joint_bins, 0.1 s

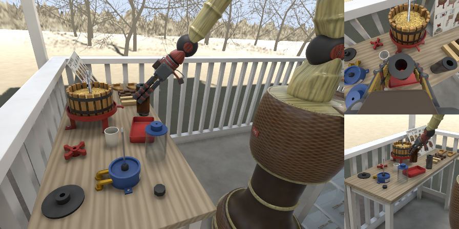R joints 1 16 40 92 -4 -8 4, 738 -10 199, 65 0 -76, -2 -100 -1, 56. Torso joints 262. Camera 609 735 492, -1 -89 -45, -100 -2 6

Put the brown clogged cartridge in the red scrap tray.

129 134 130 125 125 123 130 90 128
